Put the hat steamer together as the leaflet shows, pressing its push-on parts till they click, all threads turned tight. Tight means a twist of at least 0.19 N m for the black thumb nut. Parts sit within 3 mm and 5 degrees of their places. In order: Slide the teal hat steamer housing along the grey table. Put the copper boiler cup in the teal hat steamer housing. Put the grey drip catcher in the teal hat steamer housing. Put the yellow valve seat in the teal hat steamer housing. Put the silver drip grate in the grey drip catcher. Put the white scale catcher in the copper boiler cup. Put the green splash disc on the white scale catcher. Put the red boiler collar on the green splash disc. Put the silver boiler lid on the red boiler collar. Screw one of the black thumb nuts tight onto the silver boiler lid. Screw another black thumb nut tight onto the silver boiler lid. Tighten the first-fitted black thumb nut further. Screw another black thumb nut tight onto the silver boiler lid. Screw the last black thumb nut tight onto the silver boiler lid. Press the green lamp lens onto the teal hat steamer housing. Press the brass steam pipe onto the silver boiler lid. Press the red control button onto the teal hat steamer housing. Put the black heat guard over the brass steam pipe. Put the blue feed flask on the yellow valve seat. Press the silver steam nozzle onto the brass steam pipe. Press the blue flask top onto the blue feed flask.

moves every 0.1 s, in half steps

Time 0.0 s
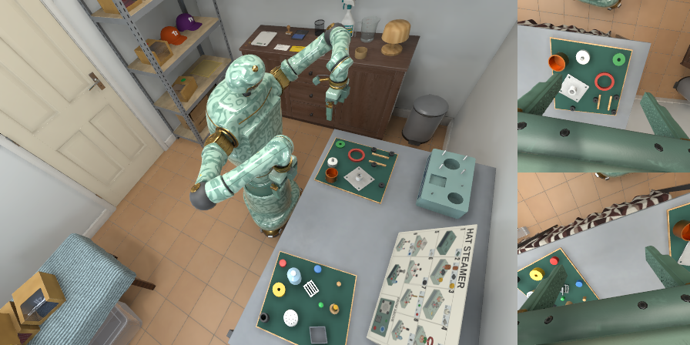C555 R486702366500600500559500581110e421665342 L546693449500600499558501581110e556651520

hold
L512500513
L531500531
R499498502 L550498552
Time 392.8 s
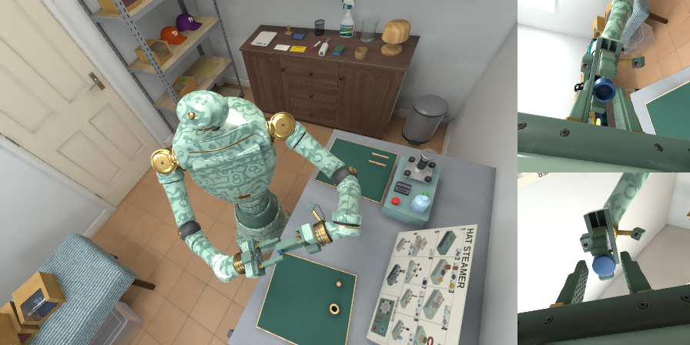C555 R479691304592465517482499598046e377732341 L478691303408534482534594507028e543710374

R499500502500500500474
hold
hold
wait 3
L499498502500500500514
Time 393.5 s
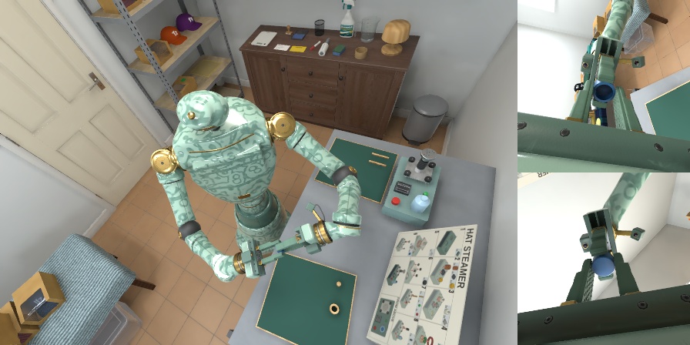C555 R479691304592465517482499598028e377732341 L478692303408534482534594507028e543710374

hold
hold
hold
L510496502
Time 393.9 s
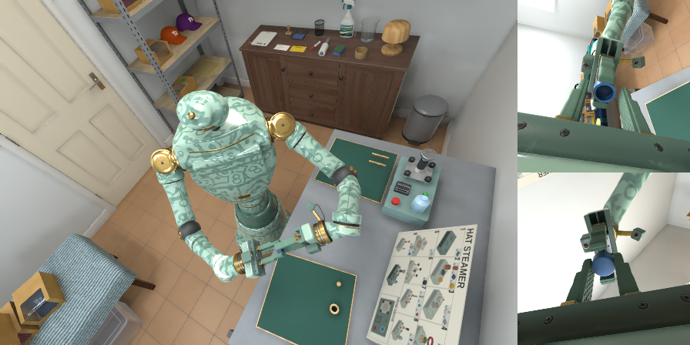C555 R479691304592465517482499598028e377732341 L478691303408534482534594507042e543710374

L528490507
L541484510
L548480510
L544482509
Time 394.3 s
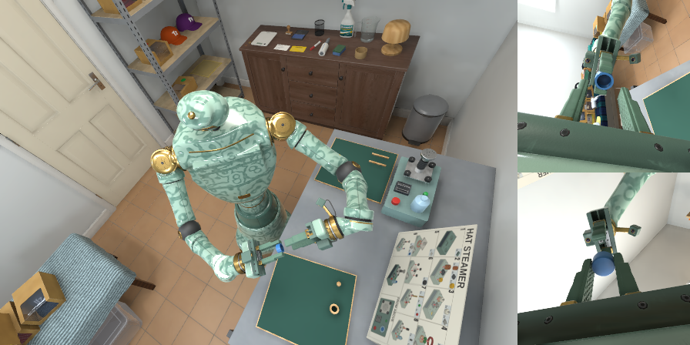C555 R479691304592465517482499598028e377732341 L487688305408534482534594507042e546707376

L538486508
R500498504497498501500 L523490507499502497500
R501496513491496505500 L504492506497504492500
R502496522486494508500 L488496508495508485500
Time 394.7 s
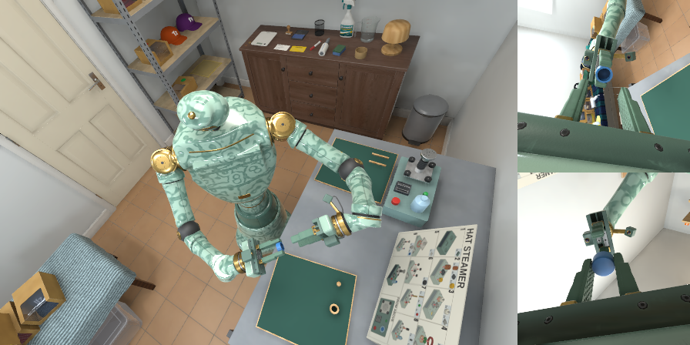C555 R480691306593468520480503598028e377731340 L491686307409538483537593505042e548704377

R503496531481490510500 L480498512495510479500
R502498537475488514500 L482498514493510474500
R501502541472486517500e488474476 L485500516492510471500
R499506540471486519500 L491504518493512467500
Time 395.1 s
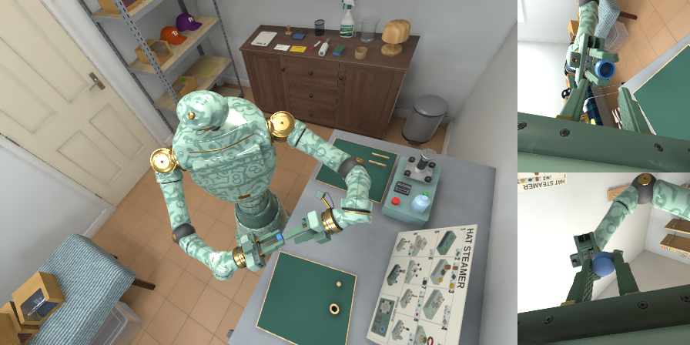C555 R480691314593483533470518594028e374727336 L487686310417555488556583497042e548698374

R497510540473486519500 L495506519493512467500
R494514536473486519500 L501506520493510467500
R489518532473486519500 L509508521494508465500
R486522531472486521500 L517510522494508465500
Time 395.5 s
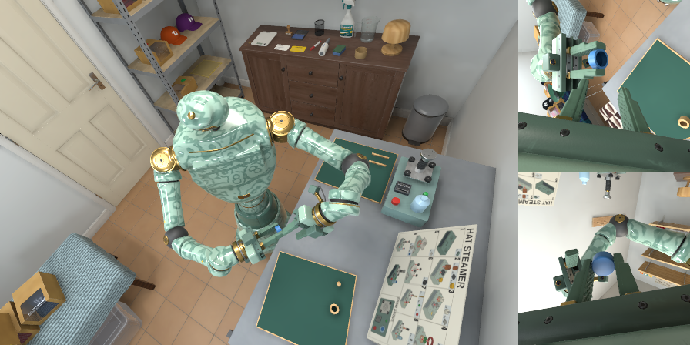C555 R478695321590505543457531585028e371720330 L488688314433574490574566489042e549691372

R481526527472488523500 L524510522496508466500e506472500
R477528521473488524500 L530512522499506465500
R474528518474488522500 L538512524499504465500
R471530512473490524500 L547512527499502465500
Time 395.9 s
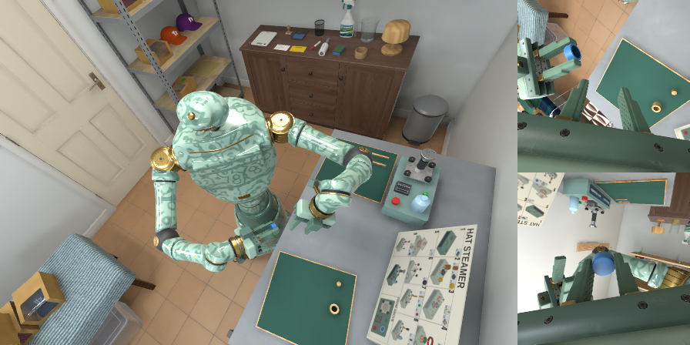C555 R473701325583529547444538574028e366711326 L496691319454588491588544485042e552684374

R468532511475492525500 L556512533499502465500
R461534506475492527500 L567510537501500464500
R457534500475492527500 L576510543503498465500
R453534494476492527500 L582512549506496468500e530458559
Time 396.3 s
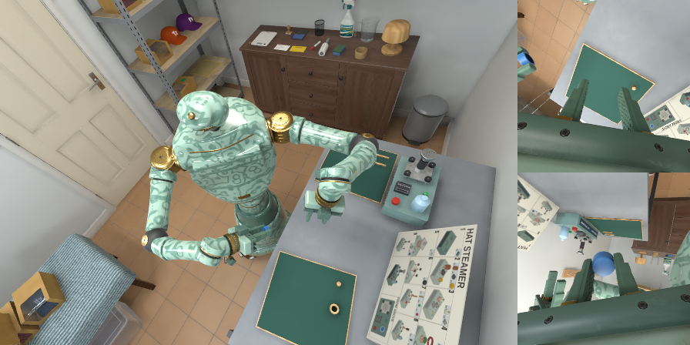C555 R464709326572553544433539563028e360703322 L511694327479597492597520486042e557677382

R449532493478494528500 L585512557508496469500e531452570
R444530489478494528500 L582512560508496473500e526462570
R438530484478496530500 L571514560508494480500e523480567
R433528480478498530500 L557514552508496486500e517490556
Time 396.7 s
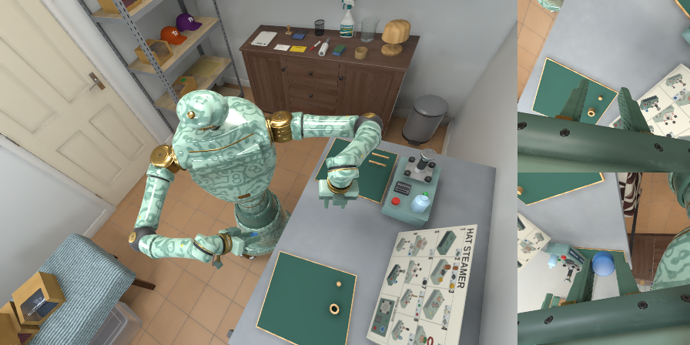C555 R452716322557574535423534554028e353693321 L528697340497600497600503491042e563669397

R429524479478498530500 L540510539508498490500
R423520476479500531500 L522506526
R420520475481502533500 L508504512
R414514473481502533500
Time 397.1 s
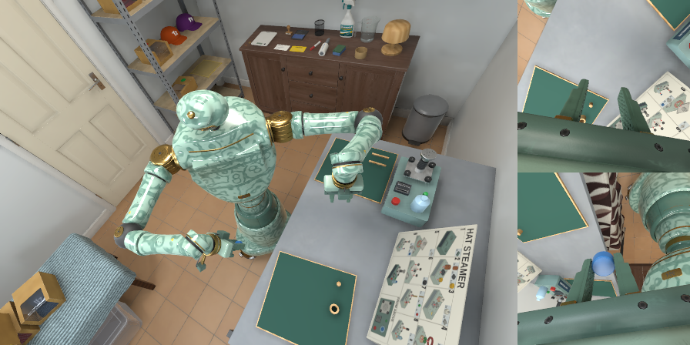C555 R435720317538590522417523550028e345684322 L532699345500600500600500491042e565669404

R408510470481504531500
R403506473481506531500
R400500476483508532500
R401496478486508531500
